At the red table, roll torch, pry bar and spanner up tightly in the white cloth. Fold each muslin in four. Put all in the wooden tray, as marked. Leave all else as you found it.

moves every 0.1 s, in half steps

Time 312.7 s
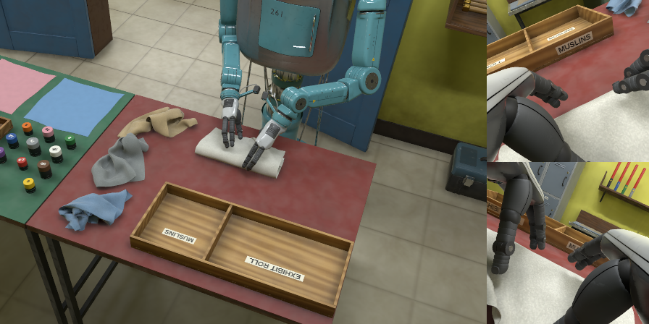C545 R512807584521583448470454416096t516494623i521606624m504606625e504777702 L527807567464593511534502594096t516512623i521394624m504393625e616767621

L497522500
L497520500
L500516500
hold
hold
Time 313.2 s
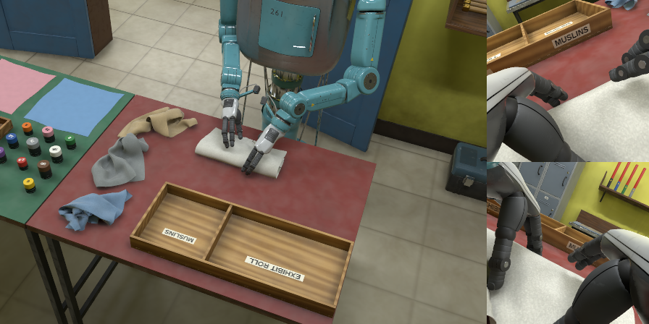C545 R512807584521583448470454416096t516494623i521606624m504606625e504777702 L526811567464593512534502594096t516512623i521394624m504393625e615768622

hold
Lt499500500
L500502500
L499502498t499498500i500501500m500502500
hold
L499500498500502500500t500497501i500503501m500504500
L500500497
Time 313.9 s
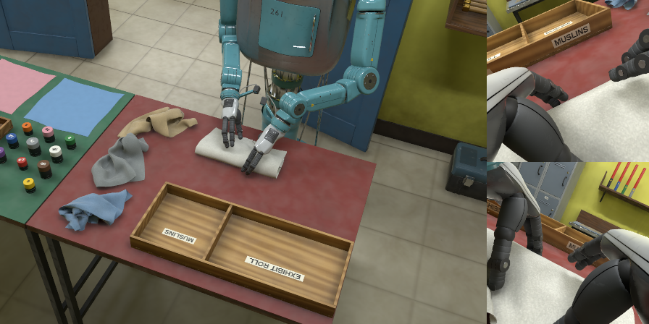C545 R512807584521583448470454416096t516494623i521606624m504606625e504777702 L526811567464593512534501594096t515511623i521396624m504395625e615767622

L499500496t500495501i500505501m500505500
L499500496t500493501i500505501m500501500
Lt500498500i500502500m500502500
L499502496499500498500t499498500m500502500
Lt499495501i500503500m500504500
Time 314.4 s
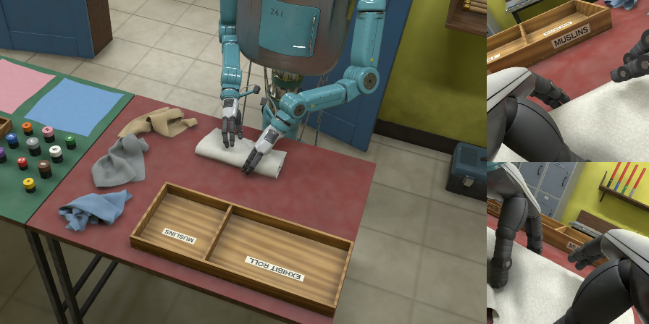C545 R512807584521583448470454416096t516494623i521606624m504606625e504777702 L526812566464593512535502594092t516507624i521400625m504400625e614767622

L497500497t499495500m500504500
L497500497t499495501i500502501m500501501
L497500497498500501500t499500500i500500499m500502501
Lt500496500i500503500m500505500
L500500497t500496500m500504500
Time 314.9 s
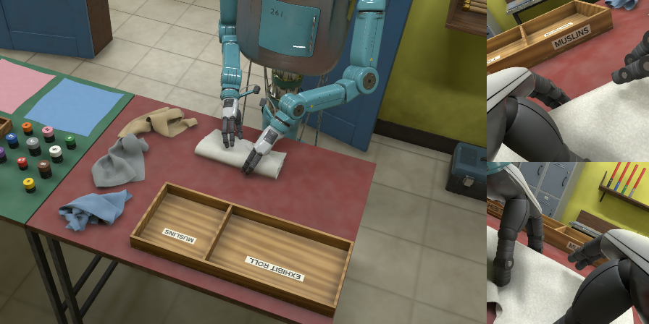C545 R512807584521583448470454416096t516494623i521606624m504606625e505777702 L525812565464593511535502594083t515503625i521404625m504404626e614767621

Li500505500m500504500
L499500496t499500500i500501500m500501500
Lt500495500i500502500m500502500
Lt500497500i500501500
Li500502500
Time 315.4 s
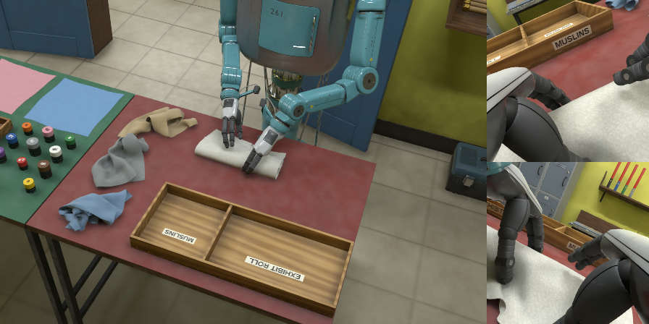C545 R512807584521583447470454416096t516494623i521606624m504606625e505777702 L525812565464593511535502594076t516499624i521408626m504408625e614767621

Lt499499500i500500499
Lt499497500i500501500m500501500
Lt500492501i500503501m500503500
Li500504501
hold
hold
hold
hold
hold
Lt499497500
hold
Li500499500
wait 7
Rt498498500
hold
hold
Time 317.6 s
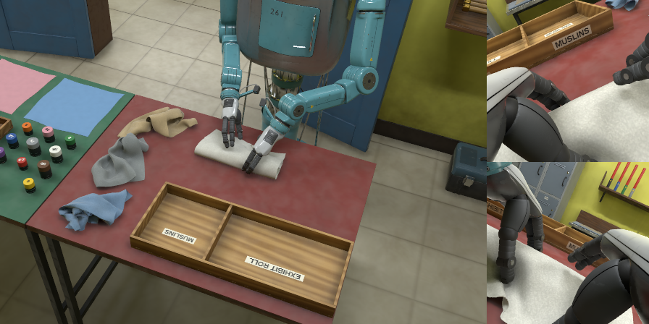C545 R512807584521583447470454416096t516495624i521606624m504606625e505777702 L525812565464593511535502594070t516496625i521412626m505411626e614767621

hold
hold
hold
Rt499498499
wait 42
Rt498498500
hold
hold
hold
hold
hold
hold
hold
hold
Rt499498499
hold
hold
hold
hold
hold
hold
hold
hold
hold
hold
hold
hold
hold
hold
hold
hold
hold
hold
hold
hold
hold
hold
R497492500
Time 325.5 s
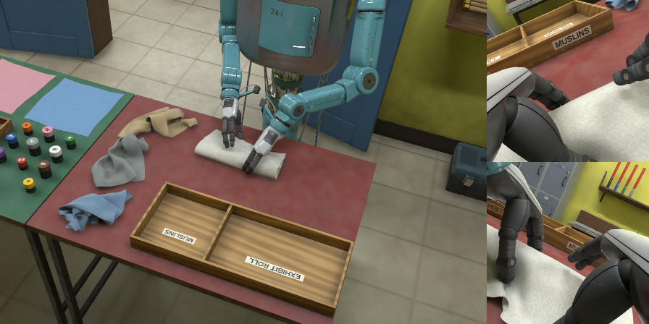C545 R512807584521583447470454416096t516494623i521606624m504606625e505777702 L525812565464593511535502594070t516496625i521412626m505411625e614767621

R495484497
R492476493t499496500
R488476489502502499500t500495500
R485480481509502495500e472502471 Lt500498500
R483486473519500492500e450502453
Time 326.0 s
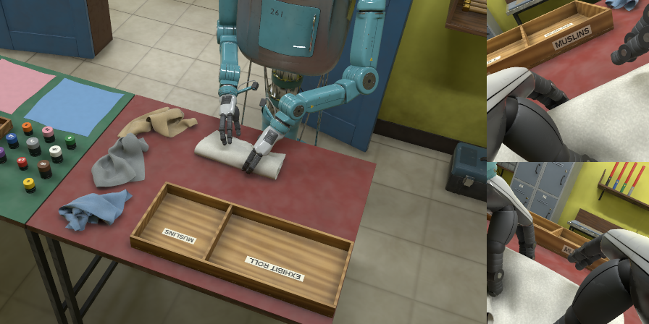C545 R510802582521584450469457415096t515489623i521606624m504606625e501777699 L525811565464593511535502594069t515496625i521412626m505411625e614767621

R478494466525500490500t500499500e436498436 Lt500499500
R477502465530500489500e434492428 Li500499500
R476508468531500488500e438486429 Lt500499500m500499500
R479514474530500489500e444482437
R485520481527500491500e450480448
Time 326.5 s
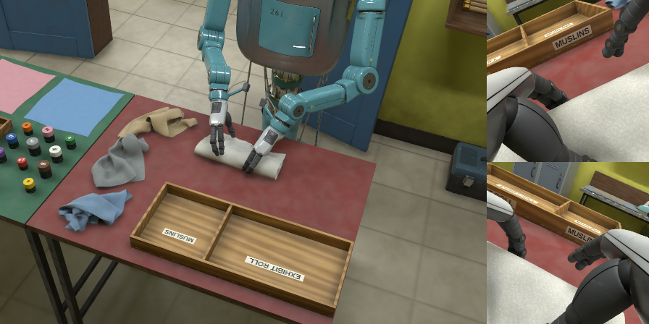C545 R505803575530591472466483408096t515487623i521606624m504606625e485775682 L525812565464593511535502594070t516496625i521411626m505411626e614767621

R488524489522500492500e459482459 Lt500497500i500501500m500501500
R492524493513500494500e476488476
R496522498507500497500 Lt500496500
R498520501506500498500 Lt500497500
R501518502504500499500 Lt500498500
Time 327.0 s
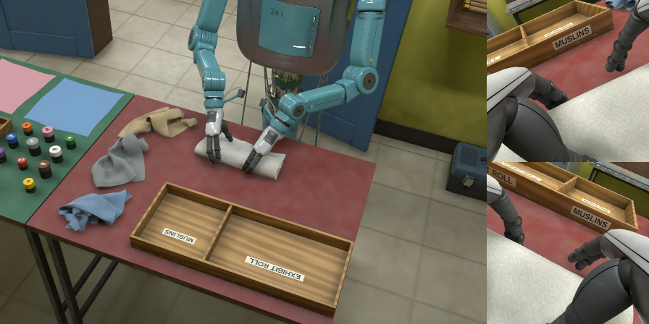C545 R503809574534593484465497406096t515488623i521606624m504606625e480772676 L525812565464593511535502594069t516495625i521412626m505411626e614767621

R501514502 Lt499499500
R501510502502500499500 Lt499500500
R500506500 Li500499500
hold
hold
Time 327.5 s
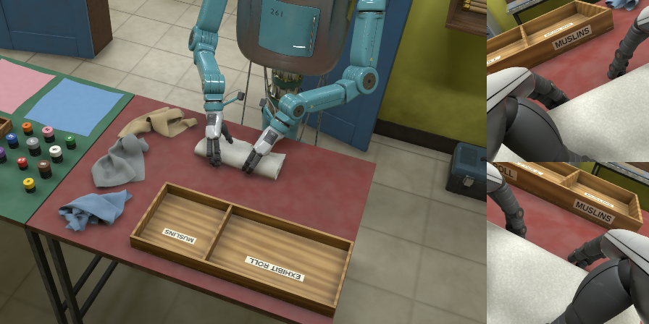C545 R503812574535593485465498406096t515487623i521606624m504606625e480772675 L525812565464593511535502594070t515496625i521411626m505411626e614767621

R500500500
hold
Rt500501500i500499500m500499500 Lt499500500m499500500
Lt499500500m500499500
Ri500496501 Lt500500499
Rt500502501i500499501m500498500 Li500497500m500501500
Rt500505502i500497501m500501500 Lt500495501i500500499m500503500
Rt500504501m500496500 Lt500492501i500503500m500504500
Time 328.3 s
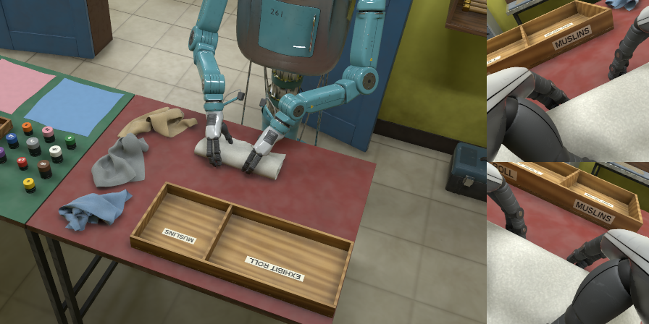C545 R503812574535593485465498406096t515490624i521603625m504605625e480772675 L525812565464593511535502594071t515496624i521409626m504412626e614767621

R500500497500498500500t500505501i500496500m500495500
hold
Rt500504500i500497500m500495500 L500502500m500502500
Ri500498500 Lt500497500
Ri500496500m500495500
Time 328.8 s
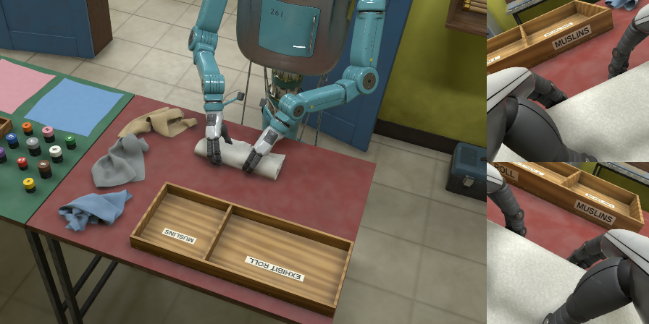C545 R504812574535593486466498406088t515495625i521598625m504598625e480772675 L525812565464593511535502594063t515492625i521413626m504414626e614767621

L500500500
Rt500502499i500495500m500495500 Lt500495500i500502500m500502500
R499500498498500501500t500505500i500497500
Rt500506500i500495500m500495500 Lt500494499i500503499m500503499
Rt500506500
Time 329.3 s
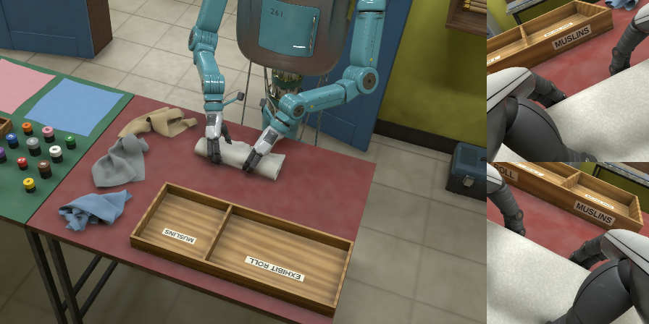C545 R503812573534593485466497406077t515499624i521592625m504592625e480772675 L525812565464593511535502594061t515491625i521415626m504415626e614767621

Rt500506500i500495500m500495500 Lt500493499i500503499m500504499
Rt500506500m500496500 Lt500494500m500504500
Rt500506500i500496500m500495500 Lt500495500i500502500
Rt500503500i500498500m500499500 Lt500497500i500501500m500502500
R499500498t500507500i500495500m500498499 Lt500499500i500500501m499500500
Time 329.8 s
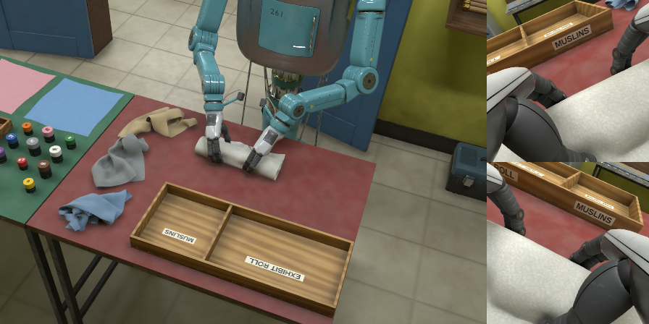C545 R503812573534593485466497406067t515505624i521586625m504587625e480772675 L525812565464593511535502594060t515491624i521416625m504416625e614767621

Rt500509500i500494500m500497499 Lt500501500m500499500
hold
Rt500509500i500495500m500496500
Li500500499
Rt500508500 Lt499499500
Rt500507500
Ri500496500 Lt499498500i500501500
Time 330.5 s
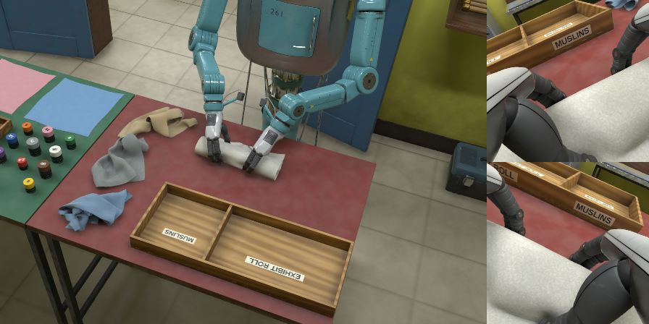C545 R503812573534593485466497406063t515506624i521584625m505584625e480772675 L525812565464593511535502594062t515492624i521415625m504414625e614767621

Lm500501499
Rt500509500i500495500
Rt501512500i499493500m500497500 Lt500495500i500504500m500502500
Rt501513500 Lt500490500i500506500m500503500
Lt500488500i500508500m500504500
hold
L500500500498500501500t500489499i500508500m500504500
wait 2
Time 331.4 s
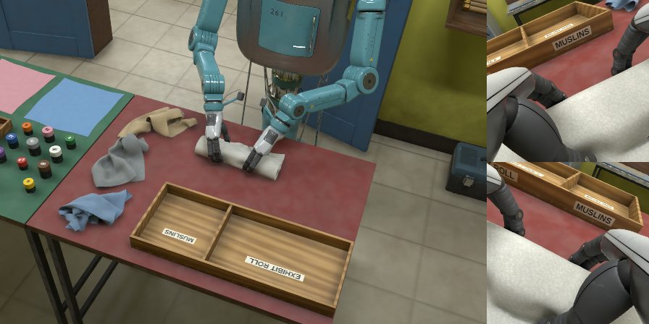C545 R503811573534593485466497406062t515507624i521584625m505584625e480772675 L525811565464593510535503594059t516489624i521416625m504416625e614767621

L499502498t500489499
R500502497500502500500 Li500509499
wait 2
R500502500500500500500
Lm500504499
Lt500488499
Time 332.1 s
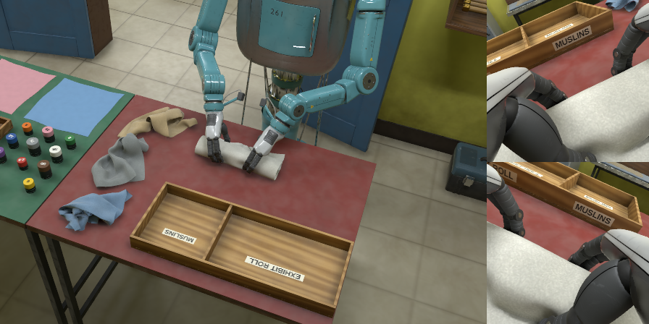C545 R503811573534593484466497406062t515507624i521584625m505584625e480772675 L525812565464593510535503594058t516490624i521416625m504416625e614767621

hold
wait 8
R500502500498500501500 L500500500498498501500t500489499i500508500
R500502500496500501500t501511500 L500500500497498503500
R500502500496500501500t501510500i500494500 L500500500494500502500t500492500i500506500m500503500
R500502500494500502500 L500500500493500503500t500498500i500501500m499500500
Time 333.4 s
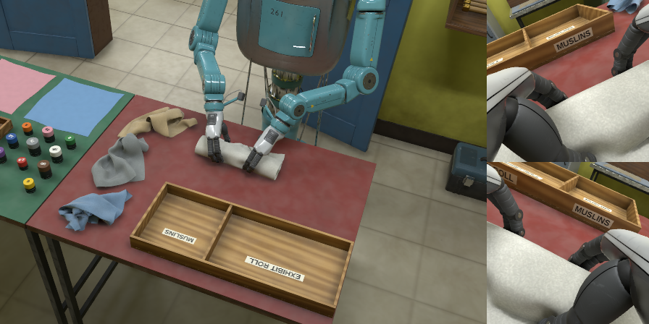C545 R503811573533593482466494406062t515507624i521584626m505584625e480772676 L525811565463592508534506594059t515490624i521416625m504416625e614768622

R501502502494500502500t500507500i500497500m500499500 L501500502493500503500t500504500i500496500m500496500
R501502502494502502500t500502500i500501500m500502500 L501500502494500502500t500503500i500498500m500498500
R501502502494502502500t500497500i500505500m499506500 L501502502494500502500t500507500i500494500m500494500
R501502502494500502500t500496500i500506500m499506500 Lt499506500i500496500m500496500
Rt500496500i500505500m499505500 L500500500497500500500t499506500i500497500m500497500
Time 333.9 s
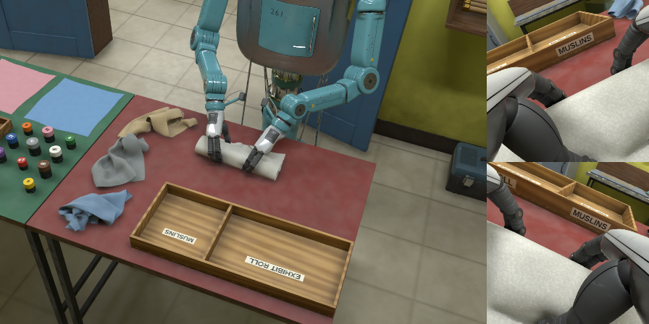C545 R503812573531592477466489407070t516505624i521589626m504590625e481773678 L526811565461592503534511593072t515497624i521410625m504410625e615769624

Ri500502500m500502500
Rt499498500m501500500 L500502500
R500502500t499498500m500499500
Rm500499500 Li500501500
Lt500495500i500503500m500502500
Rt499497500i500501500m500501500 Lt500492500i500505500
L501500502t500495500i500502500
R501502502t499496500i500503500m500503500 L500500503t499500500i500498500m500498500
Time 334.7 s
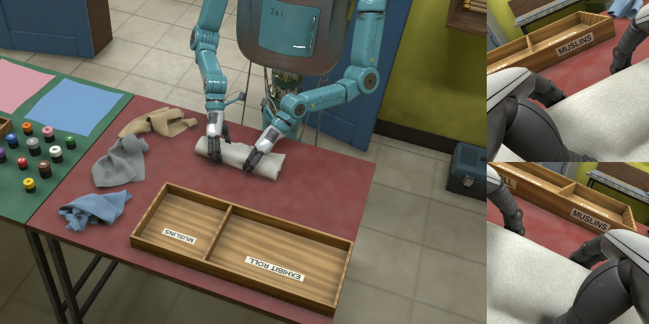C545 R503811573531592477466489407075t516501625i521591626m504591625e481773679 L526811565461592503534511593067t516494624i521413625m504411625e616769624

R501502504t499496499 L500500503t499505500i500494500m500495500
R502502506t499495499i500503500m500503500 L500500503t499503500i500497500m500498500
R501502504502500499500 L503502503t500507500i500495500m500496500
R503502503t499495500i500503500m500503500 L503502503t500505500i500498500m500498500
R501500502 L501502504t500508500i500495500m500496500
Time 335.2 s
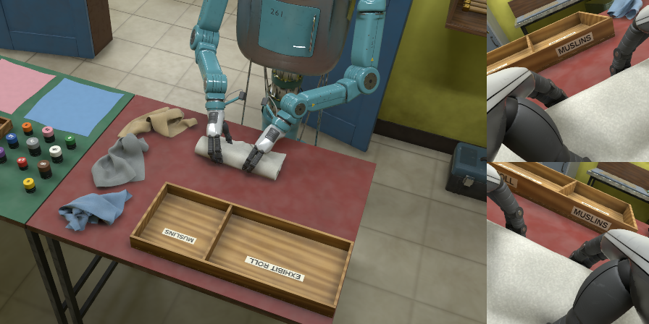C545 R504812574532592478466490407084t515496624i521595626m504595625e481773679 L526811566461592503534511593079t516500625i521407625m504406625e616769625

R503500503t499497500i500502500m500503500 L501502504502500499500t499506499i500497500
R501500504t499498500i500502500 L501502504t499507499i500496500m500496500
Rt500497500i500503500m500503500 L501500504t499507499i500497500m500496500
R500500503 Lt499506499i500497500
R501500504t500498500i500503500m500504500 L503500503t499505499i500497500m500497500
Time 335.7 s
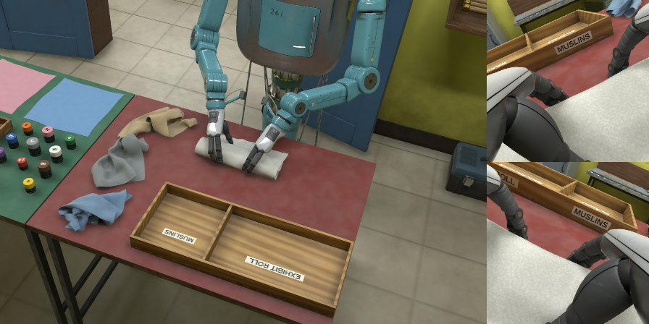C545 R504812575532592478466490407094t515491624i521600626m504599625e481774680 L526812567462592504534510593094t515510624i521401625m504401625e616769625

L500500503t499503499m500497500
R503500503t500498499i500502499m500503500 L501500504501500502500t499503499i500497500m500496500
R503500503 Lt500502499
R503500503502500499500i500503499m500503500 L503500503t500502499i500498500m500498500
R501500504 Li500498499m500498500
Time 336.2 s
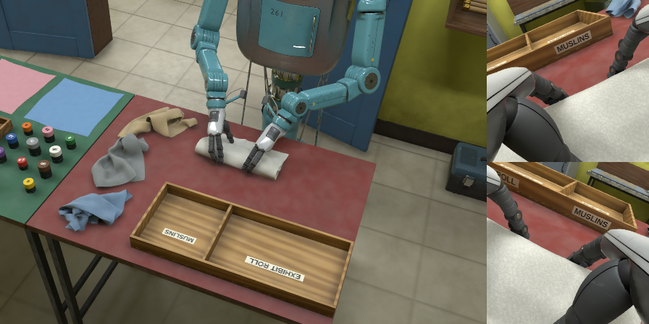C545 R504812576532592478465490407096t515489623i521601626m504603625e481774681 L527812568461592504534510594096t515513623i521396625m504396625e617770626

R501500504t501500501 L501500504t500499501i500499500m500499500
R501500504t501499500i500503499m500502500 L501500504502500499500t501499501i500497499m500498500
Lm500498500
R501500502
hold
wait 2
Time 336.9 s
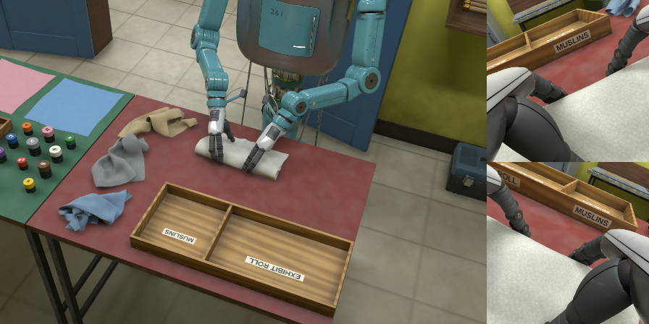C545 R505811577532592479465490407096t516488623i521606624m504606625e482774682 L527812569462592505534509594096t515512623i522394624m504394625e617770626

R499498498504500499500 L500498500503500497500
R497494497510500497500t500501500i500499500m500499500 L499494498509500495500t500499500i500501500m500501500
R499490496516498495500 L497490497516500495500
R498490494521498494500t499503501i500498501m500498500 L498490494521500494500t500498501i500502501m500503500
R498492494521500494500m500498500 L498492494518502493500
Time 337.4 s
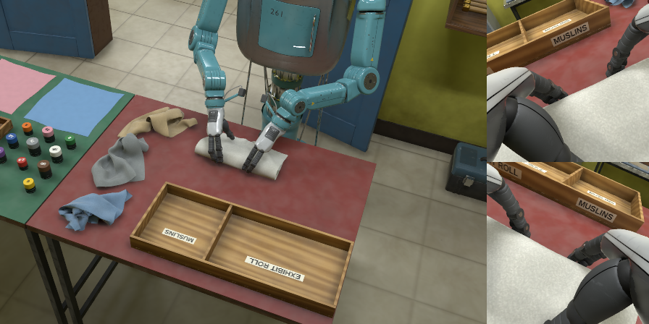C545 R505810576536593490466504406096t515490624i521605625m504605625e480772676 L527810568466593516534496594096t516511623i521395625m504395625e615768622

R497492493516500495500t500504501i500496501m500498500 L498492494515502493500t500496501i500504501
R497494493513500494500t500503501i500496501m501500500 L498494494513500494500t500495501
R497496493513500494500t500507501i500494501m500498500 L497494493512500496500t500491502i500505501m500501500
R498496494512500496500t500503500i500497500m500495500 L497496493512500496500t500489502i499507501m500503500
R498494491512500496500t500503500i500496500 L498494491512500496500t499497500i500504500m500505500
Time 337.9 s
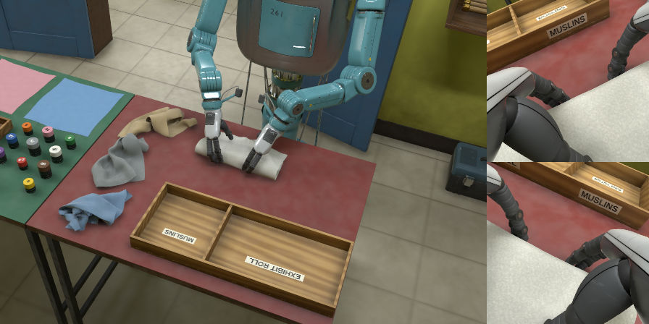C545 R504808575540591502466517407088t515497625i521598626m504601625e479770669 L526808567470592527534484593084t516500626i521404626m504398625e611764617

R499496493512500496500t500501499m500495500 L499496493512500496500i500502499m500505500
R498496491510500497500t500503500i500496500m500495500 L497498493510500497500t499501499i500502499m500505500
R497500493509500498500t500504500i500496500m500495500e492488481 L497500493510500497500t500499499i500503500m500505500
R498500494507500497500t500505500m500495500e488486482 L498500494507500497500t500497499i500506500m500505500
R496502495506500498500i500496500m500495500e492490486 L498502494506500498500t500497500m500505500
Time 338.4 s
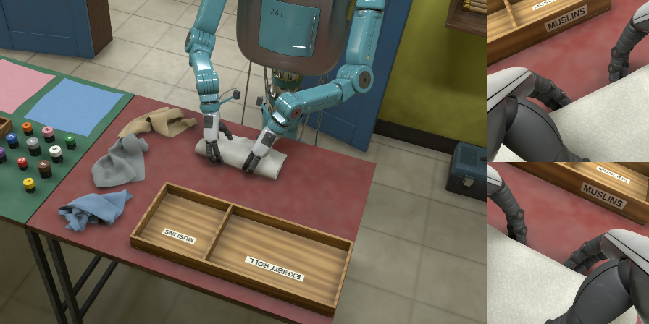C545 R504808573543590510467526409077t515501625i521592626m504594625e478767663 L526808566473590535534475591077t515499624i521409625m504406625e607761614

R497504497t500504500m500495500e497496493 L497502497t500496500i500504500m500505500
R499506498493500503500t500501500i500501500m500499500 L499506498491500502500t500498500i500501500m500501500
R501508502482500507500t500505500i500498500m500498500 L501508502481500505500t500495500i500503500m500501500
R502508506476500509500t500501500i500499500m500498500 L502508506476500509500t500499500i500501500m500502500
R502510506473500509500t500501500i500499500m500499500 L502510506475500510500t500498500i500502500m500502500
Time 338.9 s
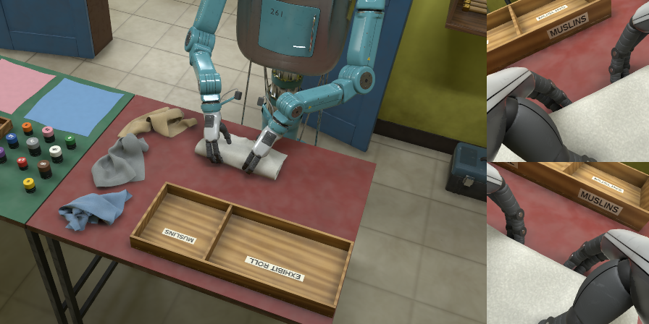C545 R503810573539592499466513407069t515505625i521590626m504590625e478768667 L525810565469592524535487593069t515495624i521412625m504409625e609763616

R501510504476500509500t500505500i500497500m500497500 L503510503476500509500t500494500i500505500m500503500
R501510504481500508500t500509500i500495500m500496500 L501508504481500508500t500490500i500507500m500504500
R503506503485500504500t500509500i500495500 L501506504485500507500t500490500i500507500m500504500
R501508502490500503500t500509500i500495500m500496500 L501506502490500503500i500506500m500505500
R499508498494500502500m500496500 L500506500494500502500t500496500i500505500
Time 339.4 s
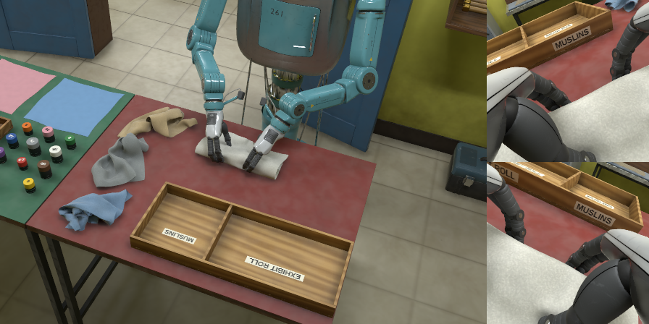C545 R504811574534593485466498406062t516509625i521585626m504586625e479771675 L525811565464593510535503594059t515489625i521416625m504414625e614767622

Rt499506500i500498500 L500506500t500498500i500504500m500503500
Rt499505500i500499500m500498500 Lt500498500
Rt499504500 Lt500499500i500503500m500501500
Rt499503500i500500499
Rt499503500i500500499m500499500 Lt500499500i500502500
Rt499502500i499500500 Lt499500500i500501500
Ri500498501 L500506500t500498500
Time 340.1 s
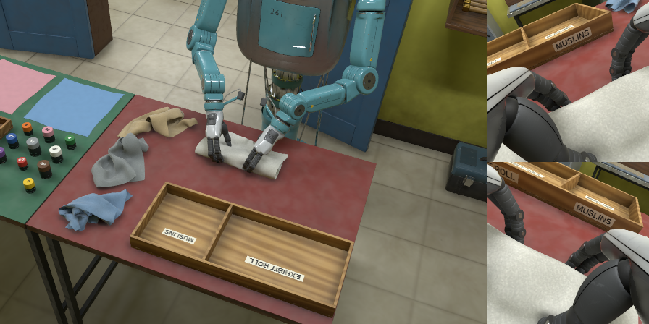C545 R504811573534593485466497406063t516507624i521586625m504585625e479772675 L525811565463593510535504594060t516490624i521416625m504414626e614768622

R500506500498502501500t499506500i500495501m500498500 Lt500494500i500504500m500502500
R499508498t499511500i500492500m500496500 Lt500490500i500507500m500504500
L500504500
L499506498t500490499
R497510500 L499506498500498497500
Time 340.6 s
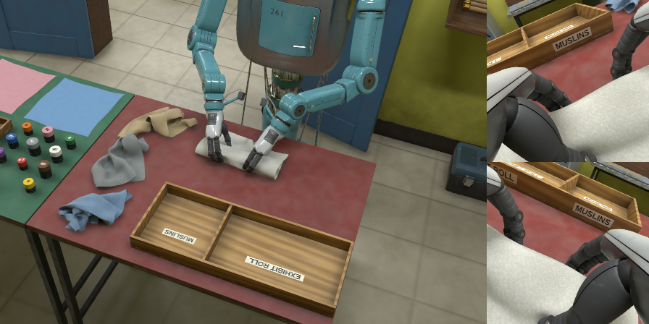C545 R503811573534593484466496406062t516507624i521583626m504584625e479772675 L525811565463592510535504594059t516489625i521416625m504415626e614768622

Lm500503499
hold
L502508499m500504499
Li499507500
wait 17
R499508498t499513499i500493499m500497499 L502504499t500487499i500508499e503496495
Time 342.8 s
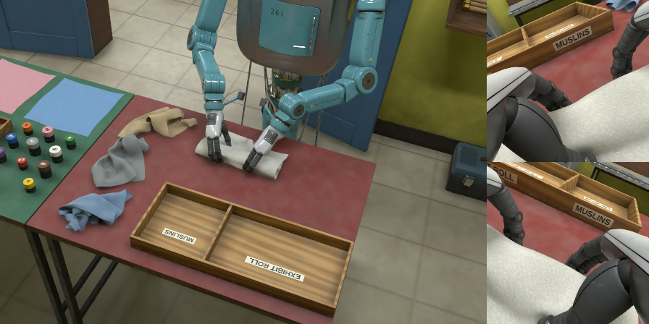C545 R503811573534593484466496406062t516507624i521583626m504584625e479772675 L525812565464593509534504594059t516490624i521416626m504415625e613768622

R499506498t499514499 L502500499i500509499
R497502500m500497499 L500496497
R497498500t500514499i499492500m500496500 L500492497t500487499
R497494500t500514499 L500488497m500505499
R499490498498502501500t500514499 L500488497t500487499
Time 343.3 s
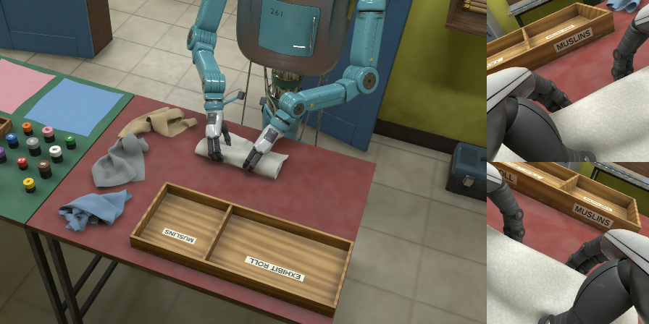C545 R503810573534593484466496406059t516509624i521583625m505582625e479772675 L525810565464593510534503594055t516488624i521418625m504416625e614767621

R497488497t500514499i500491499 L500488497498500501500t500487499i499508500m500505500
R497486497497500503500t500514499i500491499m500496499 L500486497497500503500t500488499i499508500m500505500
R497482497495500504500t499511499i500491499m500495499 L499482496494500502500t500492499i500507499m500505500
R499480496494500502500m500495500 L497480497494500502500t500497500
R499478496493500501500t499503500 L497478497494500502500t499500500i500502500m500503500
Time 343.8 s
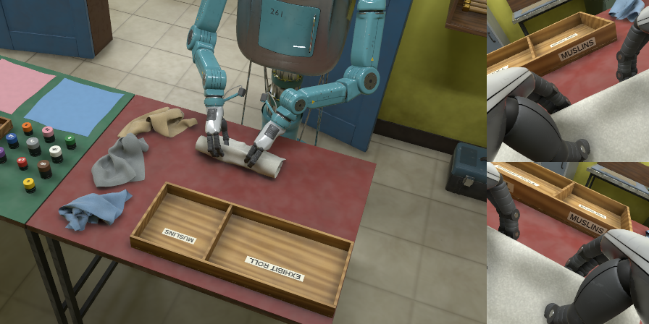C545 R503806572532593480465492407036t516524623i521573625m505576624e479772675 L525805564463593507534507594033t516474623i521429624m505424625e615767621

R498476494494500502500t499500500i500498500m500497500 L498478494494500502500
R498478494494500502500t500498500m500498500 L498478494494500502500t500502501m500502501
R499476493493500503500t500498501 L498476494493500503500t500508501i500495501m500499501
R498476491493500503500t500491501i500507501m499504501 L497476493493500503500t500510501i500493501m500496501
R498480491494500502500 L497480493493500503500i500494500
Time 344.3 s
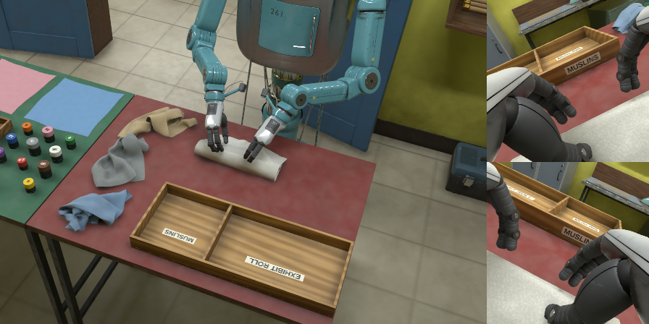C545 R502800570530592475465486407037t515522624i521572625m504574625e478771675 L525799562461592501534514593041t515481624i521425626m505424626e615767621

R499490496496500501500
Rm500502500
hold
R500500500t500501500m501500500 L500500500m500500499
Rt500499500i500502500m500501500 Lt500501500i500498500m500499499
R503500500502500499500t499500500i500501500m501500500 L503500500t500499500i501500500m499500500
Rt500496500i500504500m500504500 L506500501502500499500t500503500i500496500m500497500
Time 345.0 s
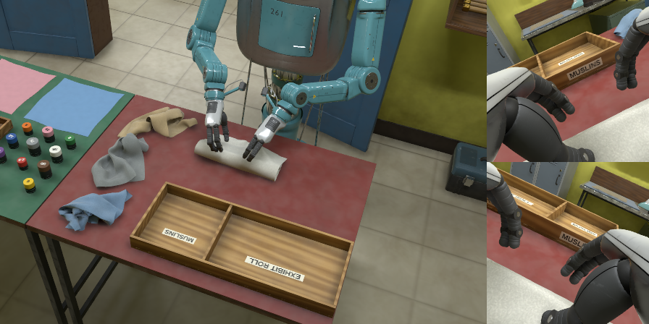C545 R502798570529592473465484408049t515515624i521579626m504579625e478771675 L524798562460591499534516593049t515485624i521421625m504421625e616767621

R506502501504500499500t500499500i500500499m500501500 L506502501504500499500t500501500i500499500m500499500
R506502501504500499500t500494500i500505500m500505500 L504502499504500499500t500506500i500495500m500495500
R506502501503500497500t500499500i501500500m499500500 L506502501503500497500t500501500i500500501m500499500
R506502501503500497500t500494500i500506500m500505500 L506502501503500497500t500506500i500495500m500495500
R506500501504500499500t501500500i499500500m500501500 L506502501504500499500t500501500i500500499m500499500
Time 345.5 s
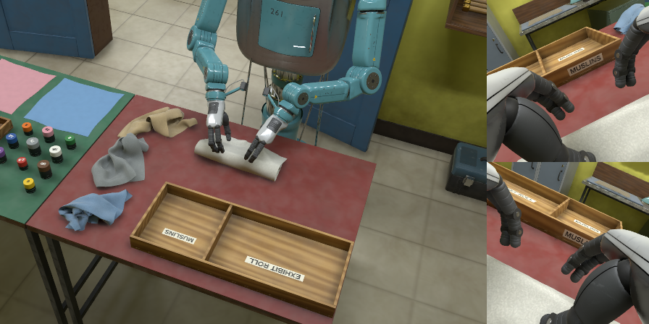C545 R504799570531592476465487407056t515511624i522582625m504582625e479771674 L526798562461592502534512593056t515489625i521418626m504417625e616766620

R506500501504498499500t500495500i500505500m500506500 L507502499504500499500t500506500i500494500m500494500
R506502501504498499500t500499500i500499500m500501500 L507502499504500499500t500501500i500499500m500499500
R504502502504500499500t500494500i500505500m500505500 L506502501504500499500t500505500i500494500m500495500
R506500501503500497500t500497500i500501500m500501500 L506502501503500497500t500502500i500499500m500499500
R506500501503500497500t500495500i500506500m500505500 L508502501503500497500t500506500i500494500m500494500
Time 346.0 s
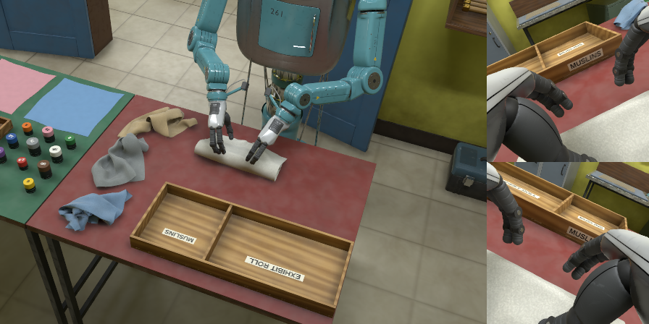C545 R505799570532592480466491407067t515506624i521587625m504588625e480771673 L528799562462592505534508594067t515494625i521412625m504412625e617766620

R506500501504500499500i500503500m500502500 L507500502504500499500t500503500i500498500m500499500
R506500501504500499500t500495500i500506500m500505500 L506502501504500499500t500506500i500495500m500494500
R506502501503500497500i500503500m500502500 L504502499503500497500t500503500i500498500m500499500
R504506502503500497500t500495500i500505500m500505500 L506504501503500497500t500506500i500494500m500493500
R504508502504500499500t500496500i500504500m500502500 L506508501t500503500i500496500m500498500
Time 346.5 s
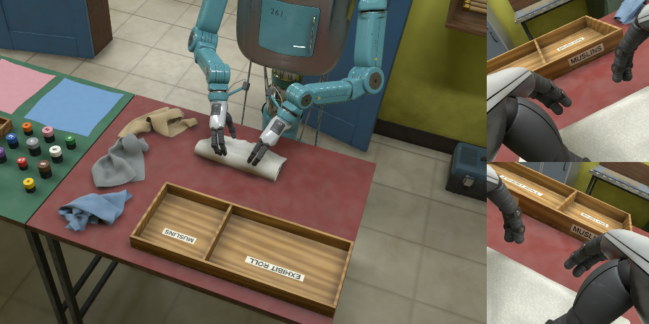C545 R506799571534593483465495406078t515500624i521593626m504592625e480771672 L529799562464593508534505594079t515501625i521406626m504407625e618765619

R501510502t500495500i500505500m500506500 L504512502503502500500t500505500i500494500m500493500
R501514502502500499500t500496500i500505500m500502500 L501514502t500504500i500496500m500498500
R500518503502500499500t500495500i500505500m500507500 L501516502502500499500t500506499i500495500m500493500
R503518503t500496500i500504500m500502500 L501518504503500497500t500503500m500498500
R501518502502500499500t500496499i500504499m500507499 L500520503t500505499i500496499m500493500
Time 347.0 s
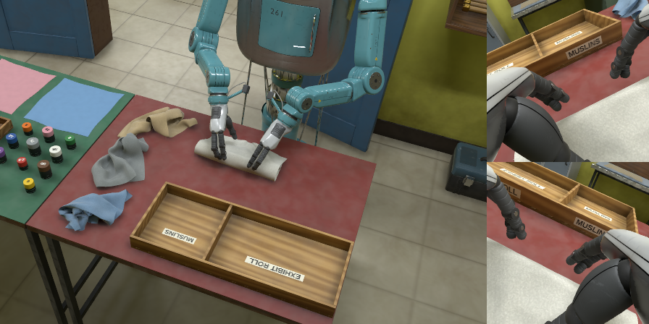C545 R507803571534593485465497406094t515492624i521602625m504599626e481771672 L530803563464593511535502594095t515508624i521398625m504399625e618766619

R501520502t500497499i500503499m500506500 L500520503
R498520501t500497499 L501520502
R500522503 L501522502
R500522500 L500522500
R500522500 L500522500
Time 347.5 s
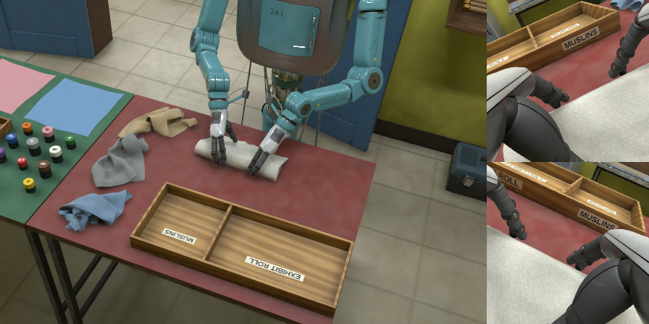C545 R507809572535593485465498406096t515489623i521602625m504605626e482772673 L530809563465593511535502594096t515512623i521397625m504395625e617766621

R500518500 L500518500498500501500
R500516500498500501500 L500516500
R500510500 L500510500
hold
hold
